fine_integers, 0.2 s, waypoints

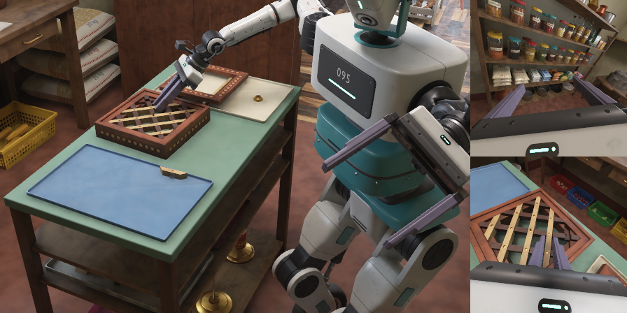R 366 -610 50, 67 -12 -73, -17 -99 0, 20. L 425 424 440, 95 8 -29, 20 -88 44, 128. Base. Camera 885 931 967, -38 -73 -57, -89 45 1
36583,-61044,5001,28542,-2409,11298,2004,42452,42445,43987,22652,6445,17057,12800,0,0,0

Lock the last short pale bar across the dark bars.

36591,-61044,5808,28543,-2418,11305,2004,42393,42504,43887,22652,6446,17055,12800,-27,-1,-2
